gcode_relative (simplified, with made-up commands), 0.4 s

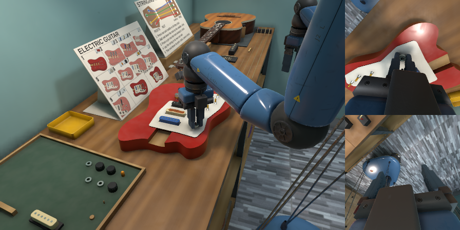R 357 -382 118, 0 0 -100, -5 -100 0, 94. L 428 138 71, 0 0 -100, 42 91 0, 17. Base. Camera 8 630 529, 61 -57 -55, -70 -71 -4

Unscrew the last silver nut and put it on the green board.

T2 G91 G1 X0.0 Y-0.2 Z15.0 A0.0 B0.0 C0.0 S0.0
